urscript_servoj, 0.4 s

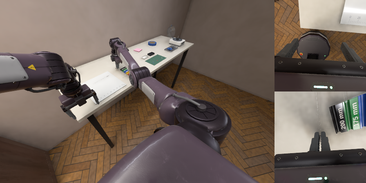R joints 74 19 6 27 -8 -88 -87, 735 -453 29, 22 -6 -97, -94 26 -22, 4. L joints 141 -11 -136 89 -31 50 -163, 475 -66 66, 0 0 -100, 0 -100 0, 110. Torso joints 587. Camera 113 -61 459, 48 -50 -72, -72 -70 0
servoj([1.2856, 0.3332, 0.1105, 0.4641, -0.1379, -1.5353, -1.5182]) # right
rq_move(245) # right
servoj([2.4609, -0.1988, -2.3691, 1.5526, -0.5460, 0.8791, -2.8478]) # left
rq_move(0) # left
set_torso([0.587])

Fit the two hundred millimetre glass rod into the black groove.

servoj([1.2807, 0.3197, 0.1421, 0.5730, -0.1934, -1.6838, -1.5339]) # right
rq_move(255) # right
